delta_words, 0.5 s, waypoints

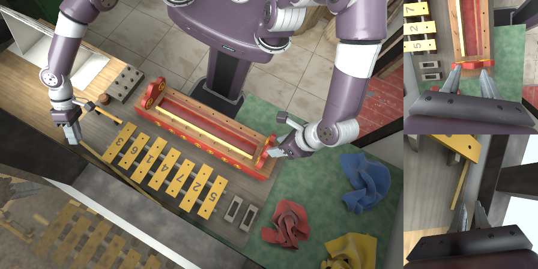R -399 790 277, 1 81 -59, -1 -59 -81, 21. L 265 680 221, -24 96 13, 69 7 72, 45. Base. Camera 1675, 4 93 35, 100 -5 0

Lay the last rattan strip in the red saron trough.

R right 30 down 14 near 4 tipaway 19 cw 31 tipright 6 L near 1 B500500500
